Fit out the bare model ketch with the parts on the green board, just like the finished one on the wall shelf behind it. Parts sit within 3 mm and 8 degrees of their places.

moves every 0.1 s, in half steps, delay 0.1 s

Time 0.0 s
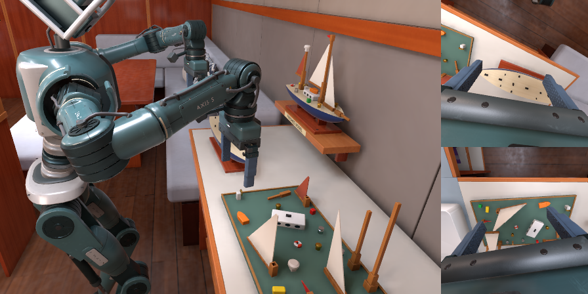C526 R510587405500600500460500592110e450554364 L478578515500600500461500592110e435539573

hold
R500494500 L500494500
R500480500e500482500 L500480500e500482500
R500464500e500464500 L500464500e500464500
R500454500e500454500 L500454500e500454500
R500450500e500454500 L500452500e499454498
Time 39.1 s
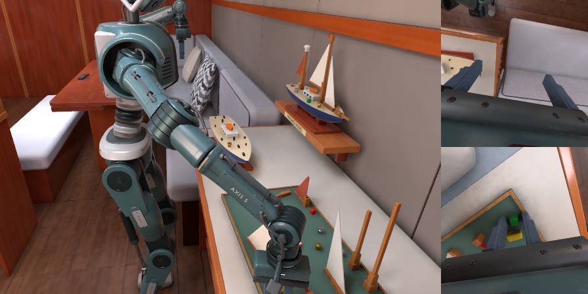C526 R533650370500600501401500513028e476557400 L452566641500600500490500599110e383541645

R502500499500500500472
hold
hold
hold
R498496501
R498480501
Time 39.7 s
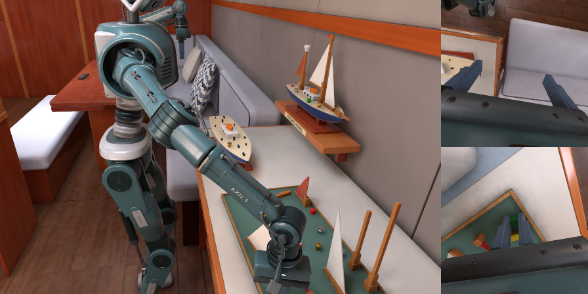C526 R533650370500600501401500513013e476557400 L452566641500600500490500599110e383541645

R500460500
R501432504
R506408511
R515394526
R526390544e482462489 Le499500498
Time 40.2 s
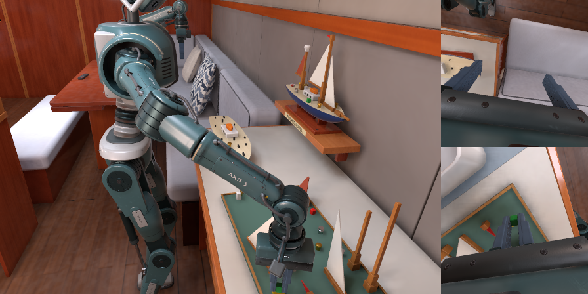C526 R534636371500600500401500513013e470550396 L452566641500600500490500599110e383541645

R537404566
R546424586
R547448602501498502500
R545466614501492502500
R525480623500478500500
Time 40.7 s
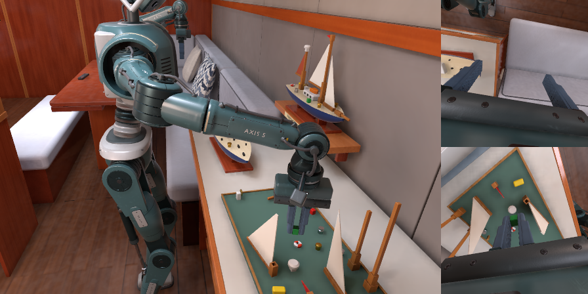C526 R544612390500600500401500512013e471543396 L452566641500600500490500599110e383540645

R503486628500466500500e513490508
R483492624500456500500e506486504
R470496624503446501500
R459500622503440501500
R450504620501436502500
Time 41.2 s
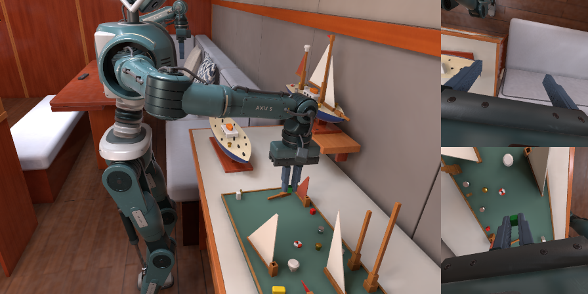C526 R543608427500600500404500472013e475541399 L452566641500600500490500599110e383541645

R444506616501434502500
R443508612503430501500
R439508614503428501500e530492519
R437508612502428499500
R437508612500430500500
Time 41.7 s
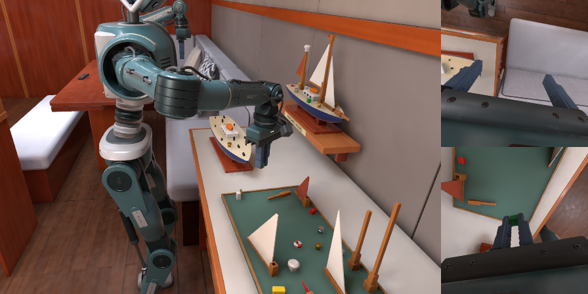C526 R529610456500600500435500424013e480540401 L452566641500600500490500599110e383541645

R437510614501432502500
R441510613501436502500
R444508614503440501500e571498573
R446510615503446501500e574494587
R449512617502452499500
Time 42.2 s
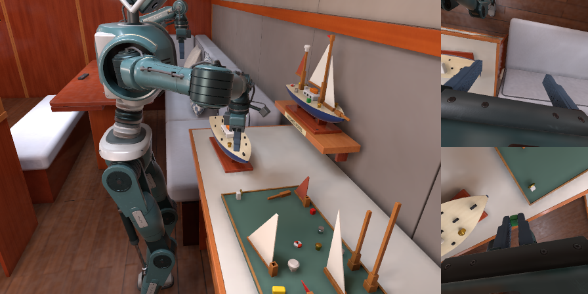C526 R513612487500600500493500400013e497540416 L452566641500600500490500599110e383541645

R456512619500464500500
R463512622500476500500
R477512626502486499500
R491516621e528516626
R497526609e517516611
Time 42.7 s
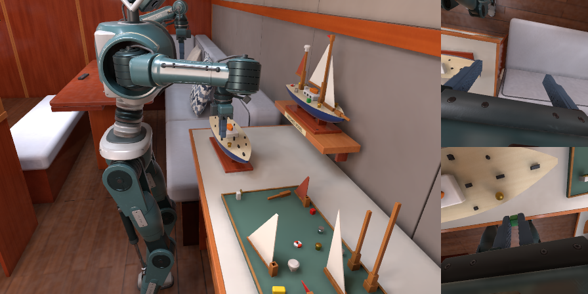C526 R502616524500600500525500403013e516543456 L452566641500600500490500599110e383540645

R501534584
R503538547
R503536516
R503522501
hold
